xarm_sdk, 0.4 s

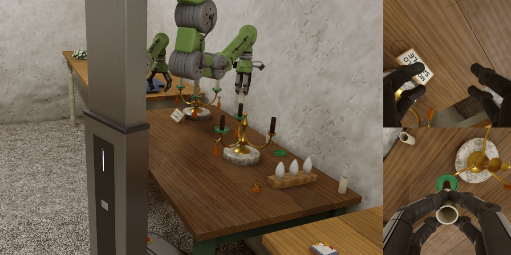R 497 -112 279, 0 0 -100, -90 -43 0, 0, tips 19 -5 146, 18 8 146, -18 7 146, -18 -7 146. L 440 407 188, 0 0 -100, -55 83 0, 63, tips 19 40 147, 18 -39 146, -18 -40 147, -18 40 146. Base. Camera -895 -1159 722, 67 66 -34, 71 -70 5
right.set_servo_cartesian([496.7, -112.1, 279.1, 179.9, -0.2, -64.5])
right.set_gripper_position(0)
right.move_thumb(19.2, -4.5, 146.4)
right.move_index(18.4, 7.7, 146.5)
right.move_middle(-18.4, 7.3, 146.3)
right.move_ring(-18.4, -6.8, 146.1)
left.set_servo_cartesian([439.9, 407.1, 187.8, -179.9, -0.2, -146.4])
left.set_gripper_position(427)
left.move_thumb(18.8, 39.9, 146.5)
left.move_index(18.4, -39.5, 146.4)
left.move_middle(-18.4, -39.7, 146.6)
left.move_ring(-18.4, 39.8, 146.4)
base.move(0.0, 0.0, 0.0)

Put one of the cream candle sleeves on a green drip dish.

right.set_servo_cartesian([496.9, -112.7, 258.8, 179.9, -0.2, -64.5])
right.move_thumb(18.2, 1.9, 143.5)
right.move_index(18.4, -0.8, 143.1)
right.move_middle(-18.4, -1.0, 143.0)
right.move_ring(-18.4, 1.6, 142.7)
left.set_servo_cartesian([439.9, 406.9, 187.9, -179.9, -0.2, -146.4])
left.set_gripper_position(430)
left.move_thumb(18.8, 39.3, 146.5)
left.move_index(18.4, -39.7, 146.5)
left.move_middle(-18.4, -40.0, 146.6)
left.move_ring(-18.4, 39.3, 146.5)
base.move(-0.3, -0.1, 0.0)
